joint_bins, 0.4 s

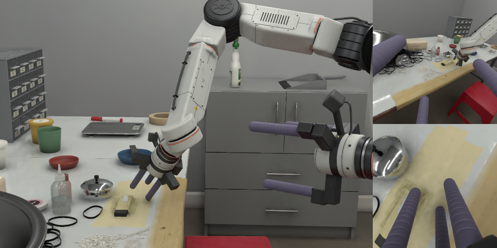R joints 110 47 34 104 34 87 84, 595 -461 33, 19 -62 -76, -72 -62 32, 44. L joints 124 67 35 123 61 -30 59, 573 107 298, 42 -90 -7, -84 -42 34, 116. Torso joints 768. Camera 1077 820 544, -42 -88 -24, -90 43 0

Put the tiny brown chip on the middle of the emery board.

128 129 127 130 125 126 128 97 128 128 128 128 128 128 128 255 128
